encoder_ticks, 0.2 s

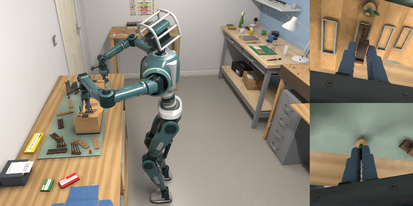R joints 102 48 -122 87 -80 68 6, 507 -310 65, 0 0 -100, 47 -88 0, 5. L joints 88 39 -88 92 -91 91 61, 500 179 139, 0 0 -100, 13 -99 0, 19. Torso joints 455. Base. Camera -8 1533 1047, 4 -84 -54, -100 -5 0
3206,2599,659,3036,1134,2820,2121,5,3051,2487,1047,3092,1008,3084,2738,19,455,0,0,2048

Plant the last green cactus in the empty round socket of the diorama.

3234,2607,670,3046,1144,2852,2120,0,3051,2488,1047,3094,1008,3083,2739,28,455,0,0,2048
